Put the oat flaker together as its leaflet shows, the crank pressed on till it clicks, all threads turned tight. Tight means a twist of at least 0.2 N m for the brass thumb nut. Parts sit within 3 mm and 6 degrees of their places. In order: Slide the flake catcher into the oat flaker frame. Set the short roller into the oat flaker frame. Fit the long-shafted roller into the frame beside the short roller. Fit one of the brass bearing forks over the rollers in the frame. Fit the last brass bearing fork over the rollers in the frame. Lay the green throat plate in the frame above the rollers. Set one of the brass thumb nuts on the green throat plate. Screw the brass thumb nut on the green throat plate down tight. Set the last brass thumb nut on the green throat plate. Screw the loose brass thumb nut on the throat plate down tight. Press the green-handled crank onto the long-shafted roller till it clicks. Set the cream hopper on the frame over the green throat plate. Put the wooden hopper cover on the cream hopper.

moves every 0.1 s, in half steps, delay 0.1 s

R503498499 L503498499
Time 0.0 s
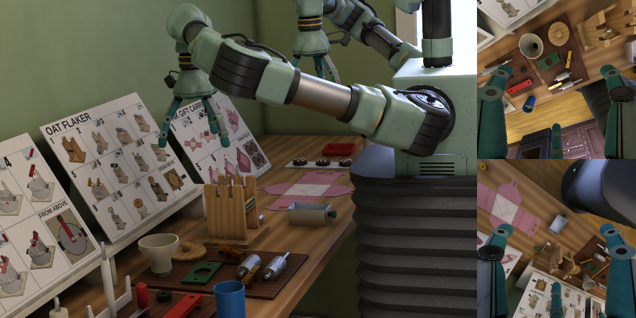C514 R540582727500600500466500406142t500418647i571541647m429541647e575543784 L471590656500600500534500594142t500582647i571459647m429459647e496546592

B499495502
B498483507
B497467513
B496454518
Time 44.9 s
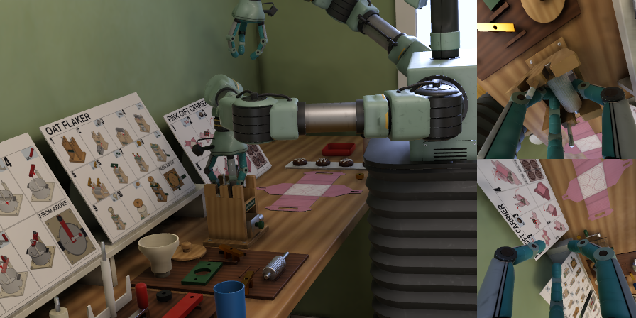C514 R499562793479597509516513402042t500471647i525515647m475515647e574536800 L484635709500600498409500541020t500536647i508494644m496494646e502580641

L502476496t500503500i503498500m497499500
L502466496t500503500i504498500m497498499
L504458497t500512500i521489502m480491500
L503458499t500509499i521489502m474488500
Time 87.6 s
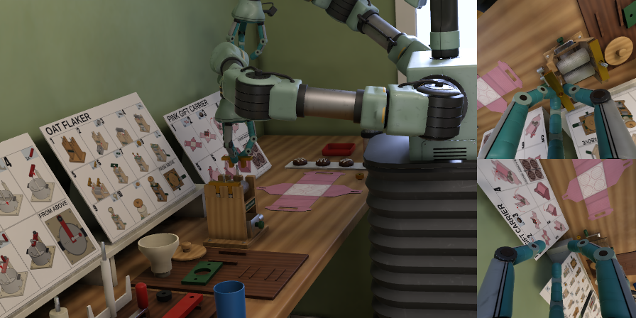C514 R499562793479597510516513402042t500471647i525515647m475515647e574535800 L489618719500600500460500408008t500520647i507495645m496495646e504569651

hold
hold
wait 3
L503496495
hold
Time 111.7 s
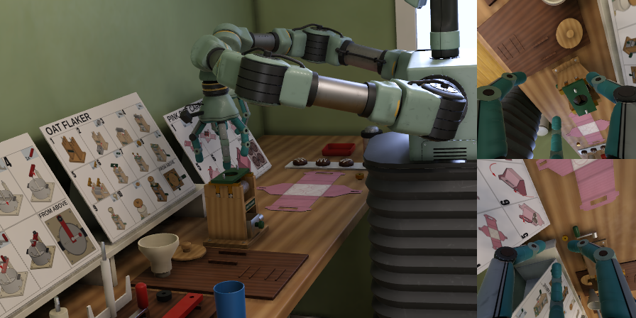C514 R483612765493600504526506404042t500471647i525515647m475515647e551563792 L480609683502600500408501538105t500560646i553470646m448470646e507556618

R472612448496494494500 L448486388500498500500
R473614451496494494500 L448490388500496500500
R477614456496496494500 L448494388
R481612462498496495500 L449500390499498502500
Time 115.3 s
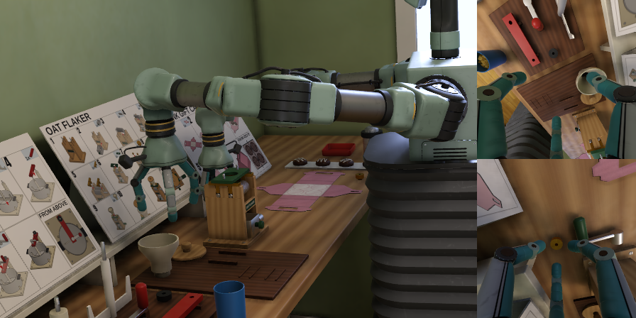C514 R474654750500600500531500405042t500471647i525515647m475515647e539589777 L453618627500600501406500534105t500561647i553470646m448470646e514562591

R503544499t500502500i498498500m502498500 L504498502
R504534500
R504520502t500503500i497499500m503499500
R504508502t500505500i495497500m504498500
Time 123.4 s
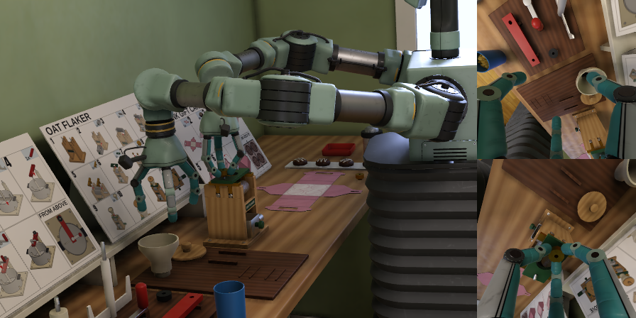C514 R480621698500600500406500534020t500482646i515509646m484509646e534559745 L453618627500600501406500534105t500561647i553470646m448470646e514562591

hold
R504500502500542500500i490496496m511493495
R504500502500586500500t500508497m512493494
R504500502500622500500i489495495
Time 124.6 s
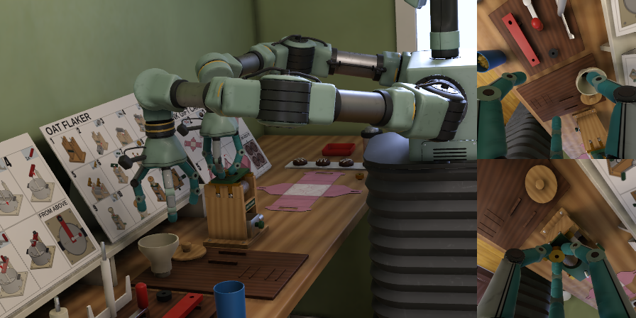C514 R480621698500600500538500592019t500483646i515508646m485510646e533562746 L453618627500600501406500534105t500561647i553470646m448470646e514562591

R507500499500636500500
R507500499498636499500
R507500499498636499500i482494491
R507500499498636499500e493522492
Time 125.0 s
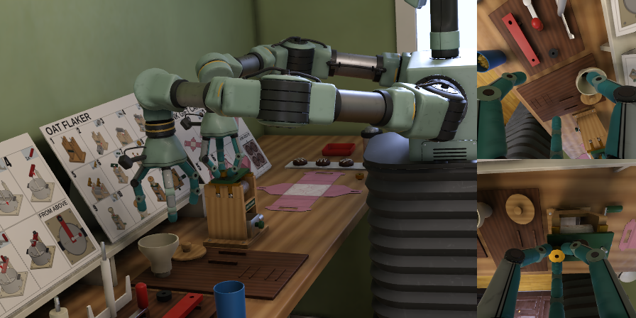C514 R480621699499600500588501548019t500483646i516508646m485510646e533563746 L453618627500600501406500534105t500561647i553470646m448470646e514562591

R505500498499636497500
R506500496498636499500
R506500496500636500500
R505500498500636500500
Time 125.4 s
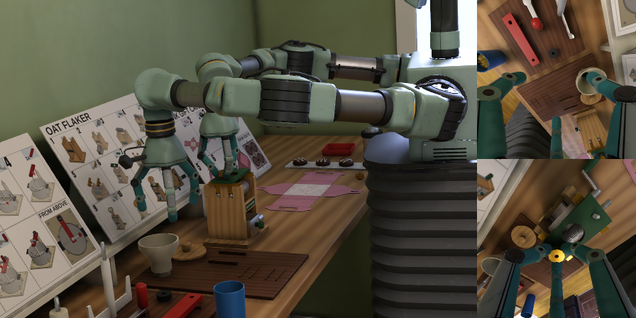C514 R480621699500600500596500472019t500483646i515508646m485510646e532566747 L453618627500600501406500534105t500561647i553470646m448470646e514562591

R504500497500636500500e495526491
R504500497498636499500
R504500497498636499500
R504500497498636499500
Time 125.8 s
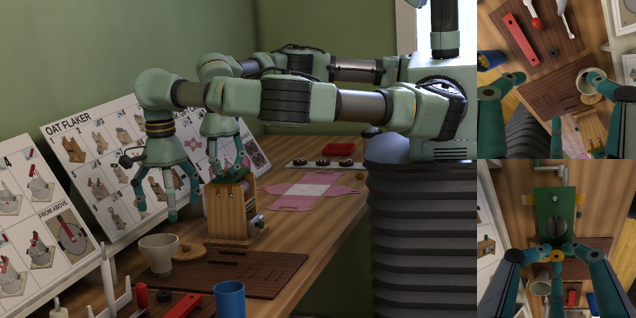C514 R480621699500600500541500409019t500483646i515508646m485509646e532570747 L453618627500600501406500534105t500561647i553470646m448470646e514562591

R504500497500636500500
R504500497500636500500i482496492m514490492
R503500499500636500500t500509496i487496494m511492494
R503500499500636500500t500503499i496499498m504497498
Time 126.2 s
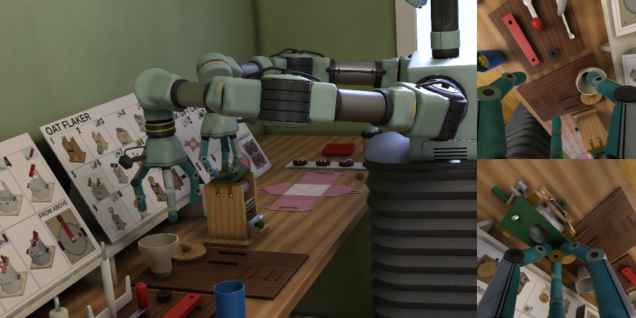C514 R480621698500600500465500406019t500482646i514508646m484508646e531572746 L453618627500600501406500534105t500561647i553470646m448470646e514562591

R503500499499622502500t500499500i501500500m500501500
R503500499499548502500t500498500i502501500m499501500
R504500502499462502500t500497500i503502500m498502500
R504498502500392500500t500496500i504503500m497502500e502492496
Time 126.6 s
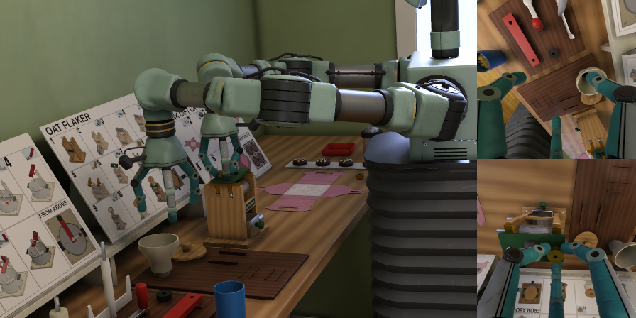C514 R480622698500600500422500438023t500480647i516508646m482510646e531574746 L453618627500600501406500534105t500561647i553470646m448470646e514562591

R504496502500364500500t500491500i508506500m492505500
R504496502500356500500t500492500m494504501
R504496502500356500500t500495500
R504498502500356500500t500499500
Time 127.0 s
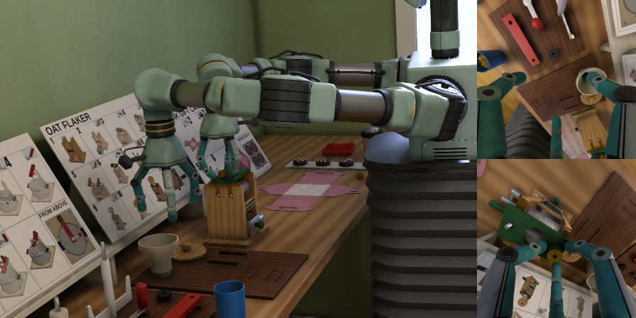C514 R480622698500600500485500401040t500471647i523513646m476514646e531571746 L453618627500600501406500534105t500561647i553470646m448470646e514562591

R504496502500356500500m499500500
R504498502500356500500
R504496502500356500500
R505496503500356500500
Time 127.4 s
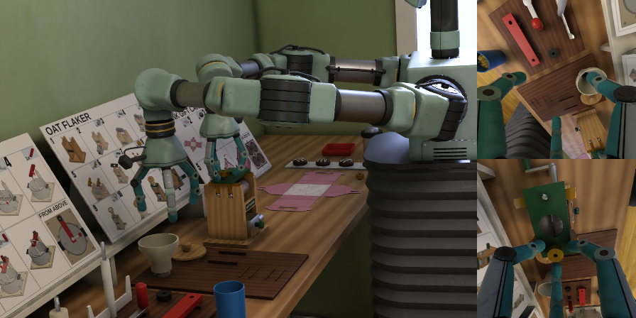C514 R480622698500600500554500416041t500471647i524514646m475514647e532568746 L453618627500600501406500534105t500561647i553470646m448470646e514562591

R505496503500356500500e503492495
R504498502499354502500
R504498502500356500500
R504498502500356500500
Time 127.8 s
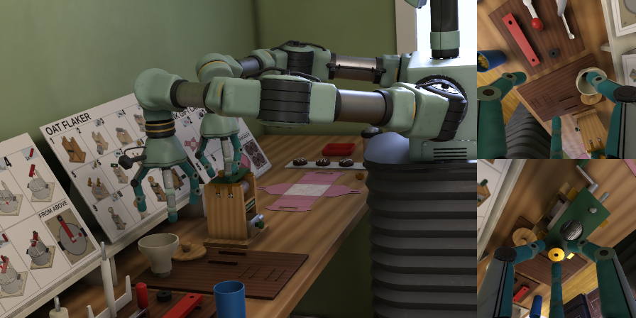C514 R480622698500600500600500493042t500471647i525514646m475514647e532565746 L453618627500600501406500534105t500561647i553470646m448470646e514562591

R504496502500356500500
R504496502500354500500
R504496502500354500500
R504498502500356500500
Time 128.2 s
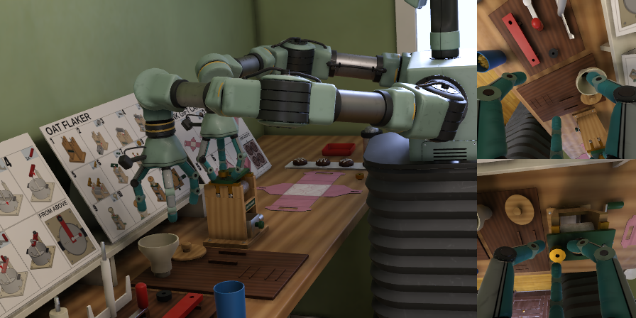C514 R480622698500600500573500569042t500471647i525514646m475514647e533563746 L453618627500600501406500534105t500561647i553470646m448470646e514562591

R504498502500356500500t500504500i498499500m503498500
R504498502500356500500t500504499i497498499m505498498
R504498502500354500500t500503500i498499500m503499500
R505498503498356499500t500504499i496498499m505497499e500502496
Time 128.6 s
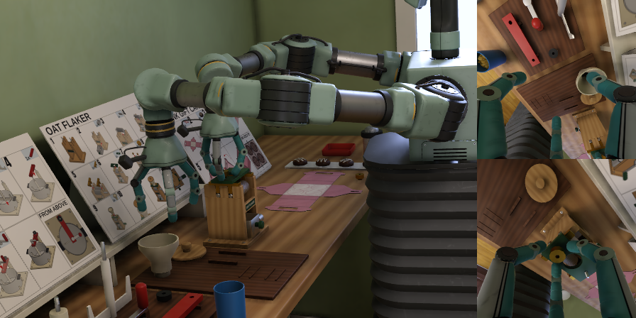C514 R480622698500600501509499600037t500474646i523513646m477513646e533561745 L453618627500600501406500534105t500561647i553470646m448470646e514562591

R506498501498356499500t500508497i491495496m509494496
R504496502500356500500t500499501i500500501m499500501
R504498502499354502500t500501501i500500501m498501501
R504496502499354502500t500501502i505503503
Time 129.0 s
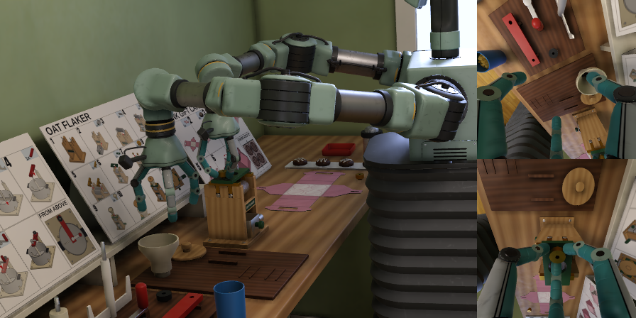C514 R480622698500600500425500567028t500478646i519511645m481510645e534560745 L453618627500600501406500534105t500561647i553470646m448470646e514562591

R504498502500362500500t500504500m499501501
R504498502500402500500t500505500
R504498502500446500500t500505500
Rt500505500
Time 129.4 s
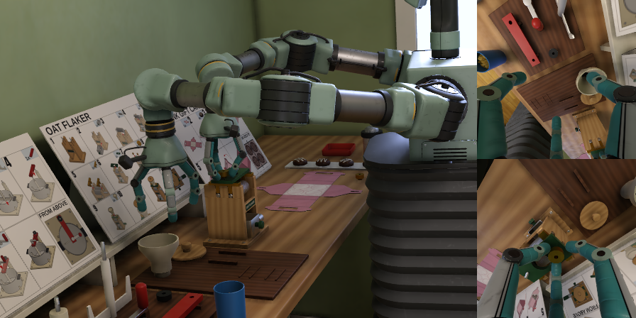C514 R480622698500600500400500502030t500481647i522513647m479512647e534559745 L453618627500600501406500534105t500561647i553470646m448470646e514562591

Rt500502498i495497498m505497498
Rt500506496i489494495m511494495
Rt500511494i484491492m516491492
Rt500510495i489493494m512493494
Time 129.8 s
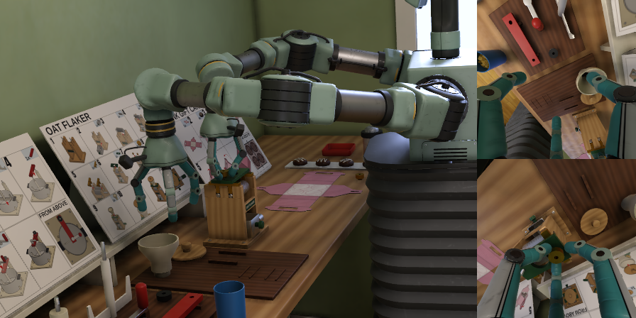C514 R480622698500600500400500497024t500482646i518511645m482510646e534559745 L453618627500600501406500534105t500561647i553470646m448470646e514562591

R504496502500526500500t500509496i494496498m509494496
R504496502500570500500t500510495i493496497m510493495
R504496502500612500500t500512495i491496496m512492494
R504496502500634500500i490496495e495516496
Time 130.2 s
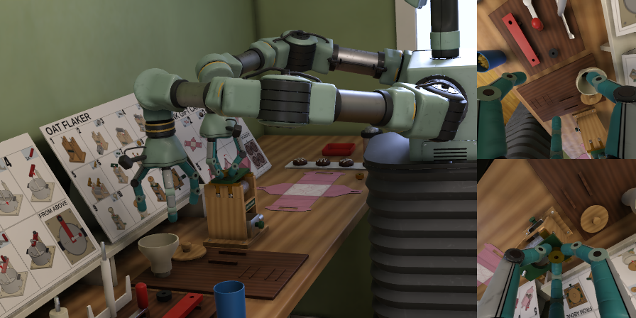C514 R480622698500600500402500518020t500483646i515507644m484510645e534559745 L453618627500600501406500534105t500561647i553470646m448470646e514562591

R504496500500642500500m511491494
R504496502500644500500
R504496502500646500500
R505496503500644500500t500510495i489495495m511489494
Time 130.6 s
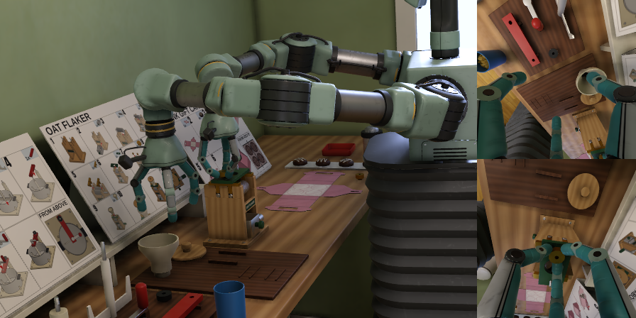C514 R480622698500600500437500577019t500484646i515508644m484511645e533560745 L453618627500600501406500534105t500561647i553470646m448470646e514562591

R506496501500644500500
R506496501500644500500
R506498501500646500500
R506498501500646500500e495520496
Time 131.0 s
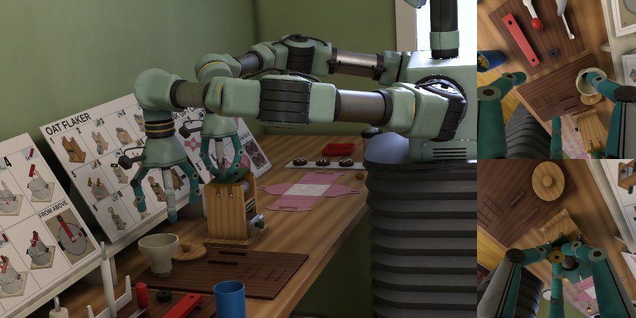C514 R480622698500600500524500597019t500484646i515508644m484510646e533562746 L453618627500600501406500534105t500561647i553470646m448470646e514562591

R507496499500644500500i489496494m510489493
R507496499500644500500
R507498499500644500500
R507496499500644500500m509488494
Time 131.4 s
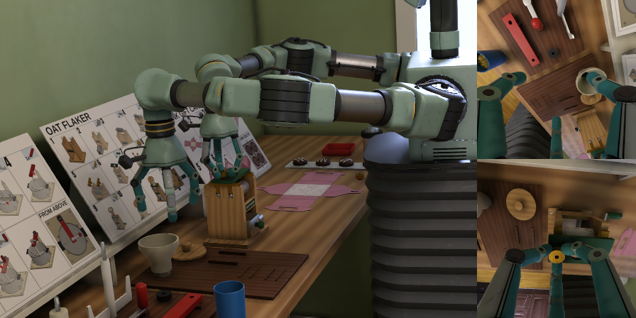C514 R480622699500600500588500548019t500484646i516508644m484510645e533564746 L453618627500600501406500534105t500561647i553470646m448470646e514562591

R508496497500644500500
R506496496500644500500e495522491
R506496496500644500500
R506496496500644500500
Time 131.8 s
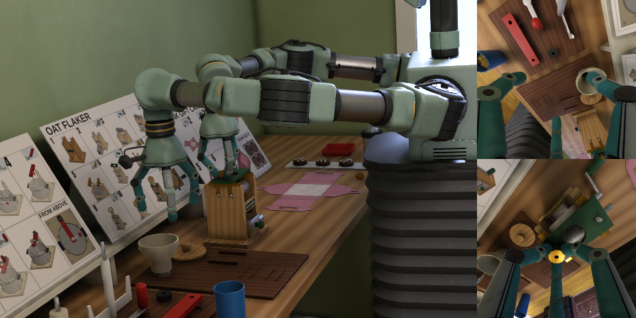C514 R480622699500600500595500468019t500483646i516508644m484509645e532567747 L453618627500600501406500534105t500561647i553470646m448470646e514562591

R504496495500644500500
R504496497499644502500
R504496497499646502500
R504496497499644502500
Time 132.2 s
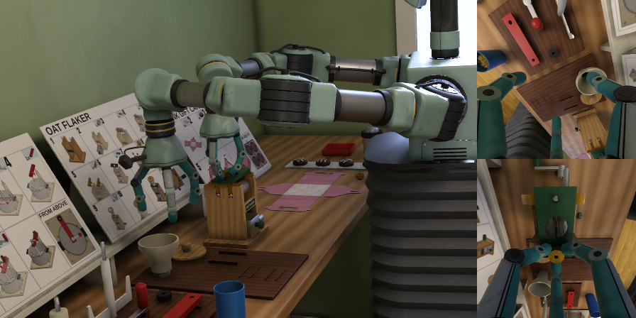C514 R480622699500600500550500413019t500483646i516507644m484509645e532569747 L453618627500600501406500534105t500561647i553470646m448470646e514562591

R503496499498644499500e495528491
R503496499498644499500
R503496499498646499500t500506497i495499498m504495497
R503496499500646500500t500501500i501500500m501500500
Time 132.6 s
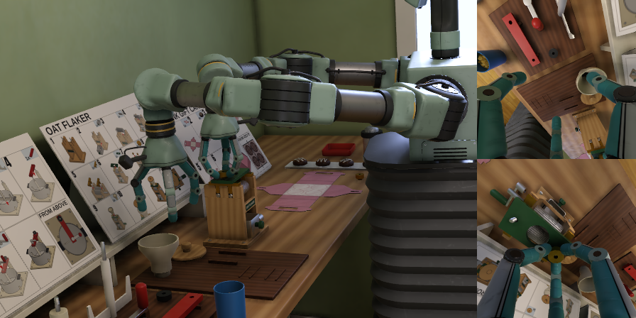C514 R480622698500600500460500408019t500482646i515507643m483508645e531573746 L453618627500600501406500534105t500561647i553470646m448470646e514562591

R503496499500596500500t500499500i502501500m499501500
R502496501500506500500t500498500i503502500m498501500
R502498501500422500500t500497499i503502500m497501499
R503496504499374502500t500491499i507505501m493504500
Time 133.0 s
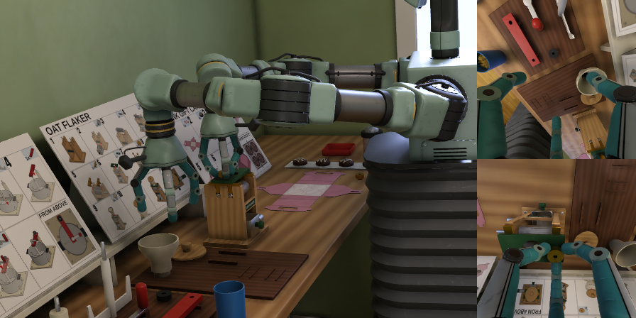C514 R480622698500600500426500433024t500479647i517508644m482510646e531574746 L453618627500600501406500534105t500561647i553470646m448470646e514562591

R503496504499360502500t500490500i506504502
R503496504499356502500i505504502
R504498502500356500500t500498501i503503502m498502501
R504496502500356500500
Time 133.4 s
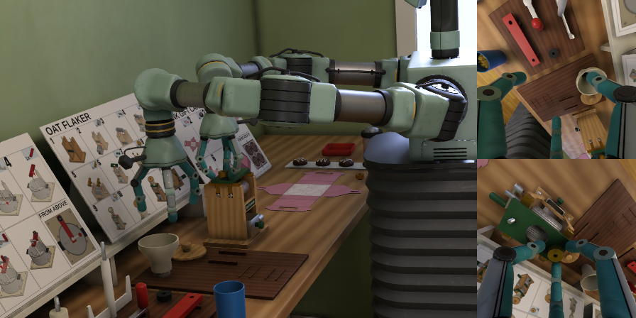C514 R480622698500600500495500400041t500470646i524513646m476514646e532570747 L453618627500600501406500534105t500561647i553470646m448470646e514562591

R504498502500356500500t500501500e502490492
R504496502500354500500
R504498502500354500500
R504496502499354502500
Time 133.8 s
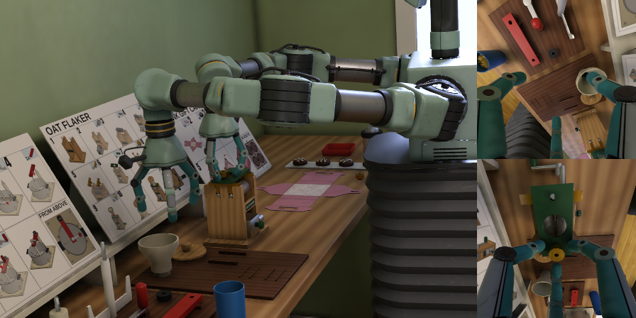C514 R480622698500600500571500429042t500471647i525514646m475515647e532567746 L453618627500600501406500534105t500561647i553470646m448470646e514562591

R504498502499356502500
R504496502499356502500
R504498502500356500500
R504498502500356500500
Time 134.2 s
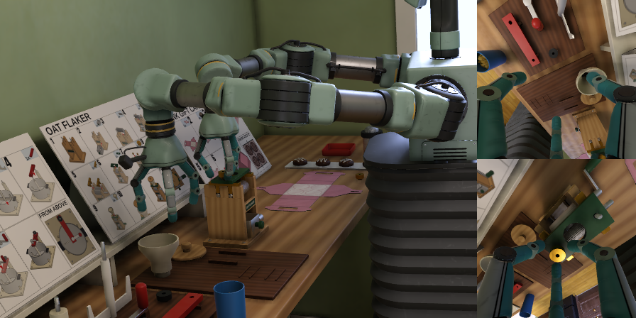C514 R480622698500600500600500504042t500471647i525514646m475515647e533564746 L453618627500600501406500534105t500561647i553470646m448470646e514562591

R504496502500356500500
R505496503500356500500
R506496501499354502500
R506498501499354502500e498502495
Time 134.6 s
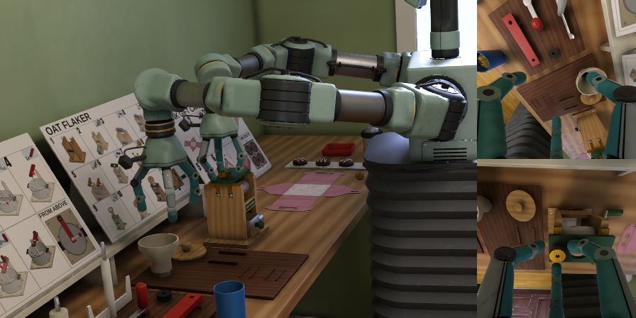C514 R480622698500600500572500569042t500471647i525514646m475515647e533562746 L453618627500600501406500534105t500561647i553470646m448470646e514562591

R504498502499356502500t500501500i498499500m502499500
R504498502500356500500t500506499i493496498m507496498
R503498504500356500500t500502500i498499500m502499500
R504496502500356500500t500506498i493496497m507496497
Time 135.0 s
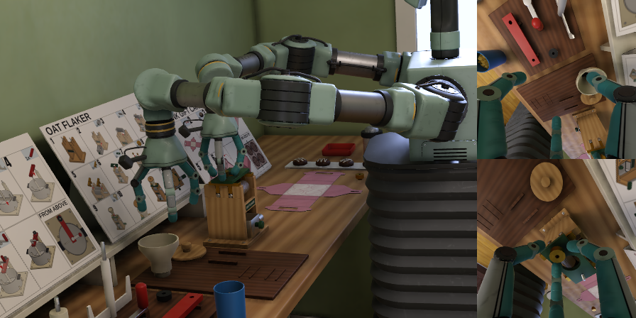C514 R480622698500600500498500600038t500472646i523513646m477513646e533562746 L453618627500600501406500534105t500561647i553470646m448470646e514562591

R504498502500356500500t500499501i501501501m499501501
R504498500500356500500t500504499i496498499m505497499
R504498502500354500500t500501501i501500502m500500502
R504496502500354500500t500504500i498499501m502498501
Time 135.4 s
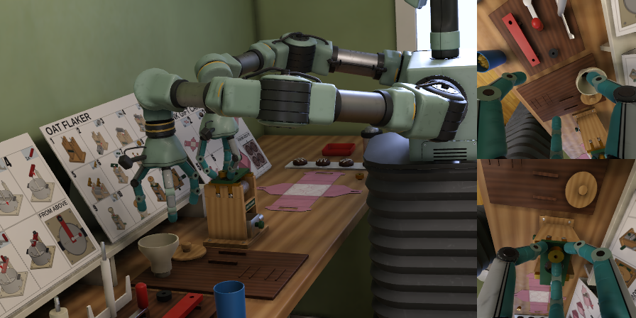C514 R480622698500600500419500558029t500476646i519511645m481511646e534559745 L453618627500600501406500534105t500561647i553470646m448470646e514562591

R504496502499380502500t500503501i498499501m498501501
R504498502499424502500t500504500i496498500
Rt500504500i496498500
Rt500501500i496498500
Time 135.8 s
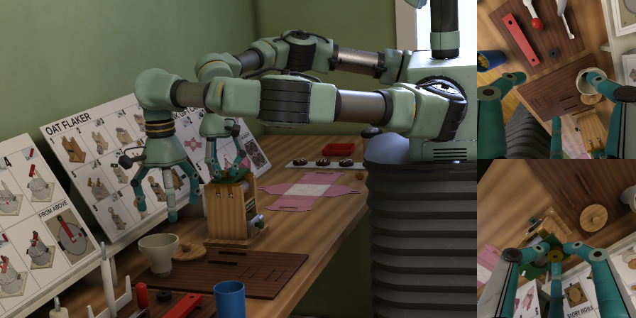C514 R480622698500600500400500499026t500480647i517510646m480511647e534558745 L453618627500600501406500534105t500561647i553470646m448470646e514562591

R504498502t500499500i496498500
Rt500501500i499500500m501500500
R504498502500508500500t500506498i495497498m506497498
R505498503500546500500t500508497i493496496m509495496
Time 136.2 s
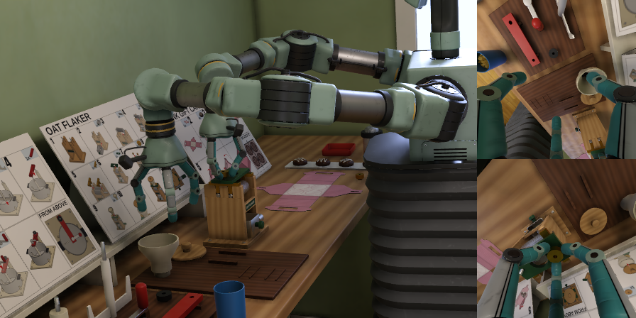C514 R480622698500600500400500497024t500480647i515509647m480512647e534558745 L453618627500600501406500534105t500561647i553470646m448470646e514562591

R504498502500590500500
R503498504500626500500t500507497i491495495m506496497
R504496502500640500500t500508496i490494494m507494496e495516493
R505496503500644500500t500509496i488494494m509493496
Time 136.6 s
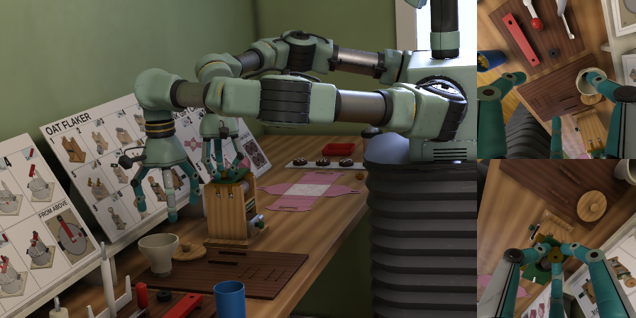C514 R480622698500600500411500545020t500482646i514508646m483510645e534559745 L453618627500600501406500534105t500561647i553470646m448470646e514562591

R505496503500644500500t500511496i487493493m510492495
R505496503500646500500t500511495i485492492m512491494
R506496501500646500500t500512494i484492491m512491493
R506496501500646500500
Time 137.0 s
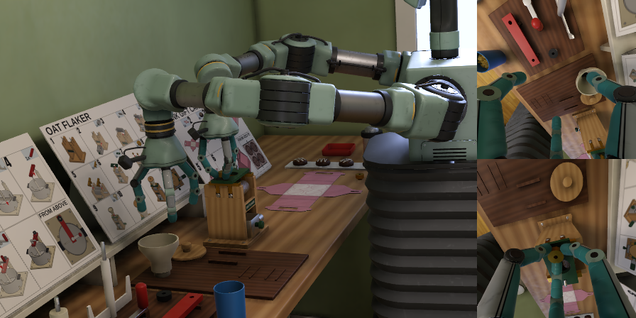C514 R479622699500600500483500599019t500483646i514508646m484510645e533561745 L453618627500600501406500534105t500561647i553470646m448470646e514562591

R506496501499644502500
R507496499499644502500
R507496499500644500500e495522496
R505496498498644499500
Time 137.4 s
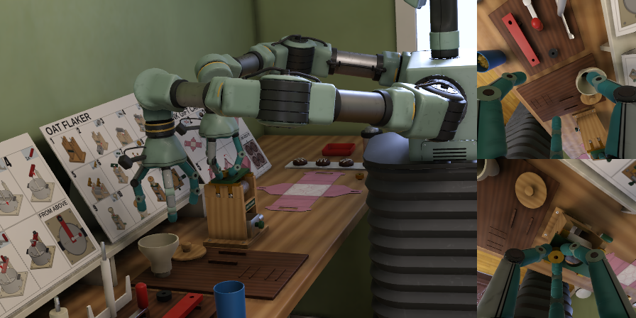C514 R479622699500600500561500579019t500483646i514508646m484511645e533562746 L453618627500600501406500534105t500561647i553470646m448470646e514562591

R505496498498644499500
R506496496500644500500
R506496496500646500500
R504496495500646500500
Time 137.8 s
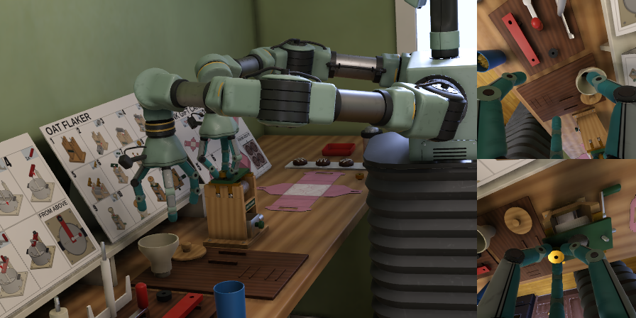C514 R480622699500600500600500509019t500483646i514508646m484511645e532565746 L453618627500600500406500534105t500561647i553470646m448470646e514562591

R504496495499644502500
R504496497499644502500t500511495i483493491m511489493
R502496496499644502500
R502496496500644500500e497526492
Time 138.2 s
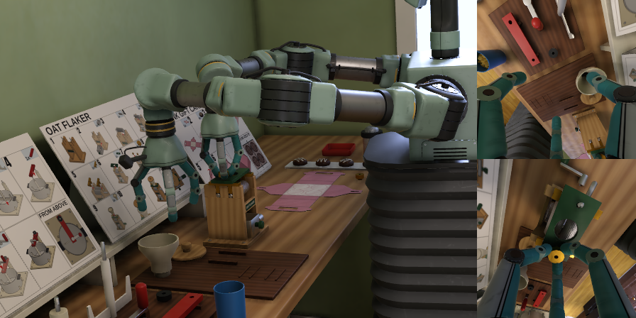C514 R480622699500600500574500433019t500483646i515507646m484510645e532567747 L453618627500600501406500534105t500561647i553470646m448470646e514562591

R501496498500644500500
R501496498500644500500
R501496498499644502500
R500496500499644502500
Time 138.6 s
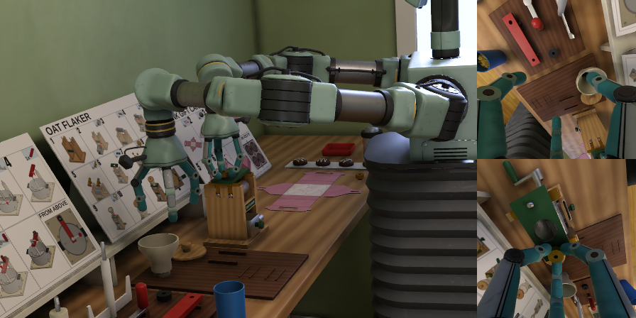C514 R480622699501600500500500400019t500482646i514507646m484510645e532571746 L453618627500600501406500534105t500561647i553470646m448470646e514562591

R500496500499644502500t500509496i486495493m508493496
R499496502499646502500t500503499i496498498m503498499
R499496502500630500500t500499500i501500500m500501500
R501496503500554500500t500498500i502501500m499501500
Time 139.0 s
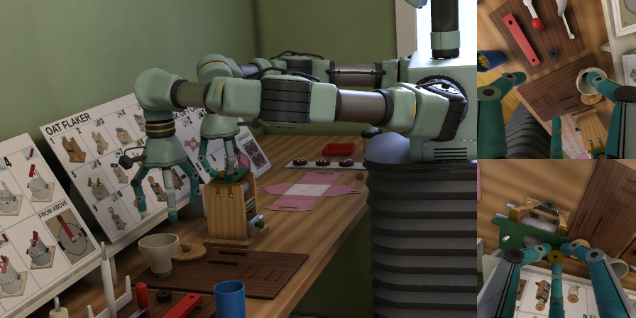C514 R480622698500600500434500425020t500481647i515507646m484510646e531573746 L453618627500600501406500534105t500561647i553470646m448470646e514562591

R501498503500464500500t500497500i502502500m497501500
R504498502499392502500t500497500i503503500m496502500
R504498502499364502500t500491500i509507500m492504501
R504496500500356500500i508506500m494503501
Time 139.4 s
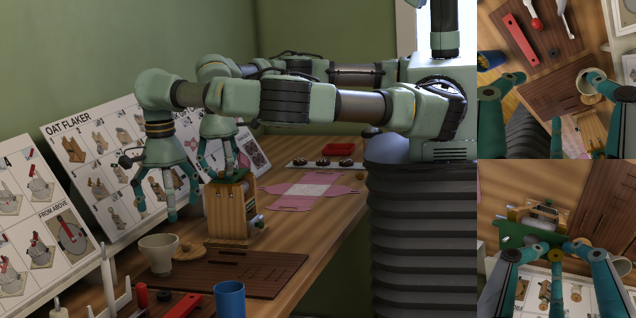C514 R480622698500600500456500410031t500476647i520510646m480512646e531572747 L453618627500600501406500534105t500561647i553470646m448470646e514562591

R504496502500356500500t500495500i505504500
R504496502500356500500i502502500e502490492
R504498502500356500500
R504498502500356500500m499500500
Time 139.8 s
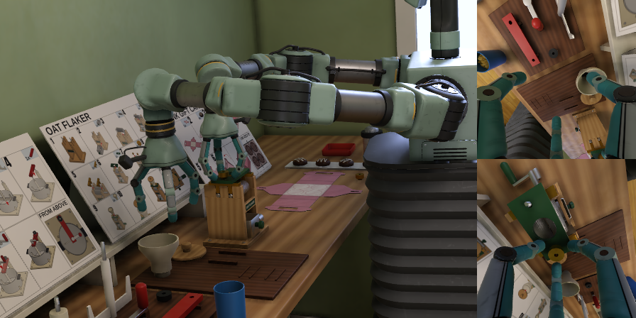C514 R480622698500600500526500404041t500471647i525514646m476514646e532569746 L453618627500600501406500534105t500561647i553470646m448470646e514562591

R504496502499356502500
R504496502499356502500
R505498503500354500500
R504498502500354500500
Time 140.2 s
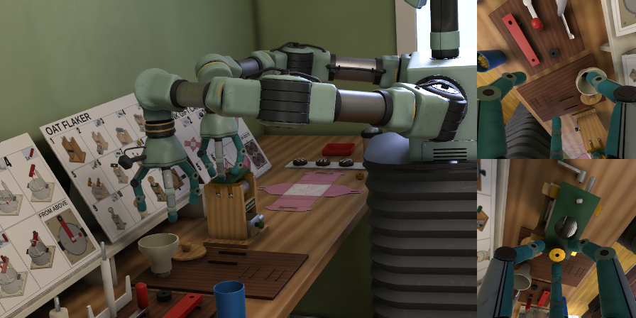C514 R480622698500600500589500454042t500471647i525514646m475514646e532567746 L453618627500600501406500534105t500561647i553470646m448470646e514562591

R504498502500354500500
R504496502500356500500
R504496502499356502500
R506496501499356502500
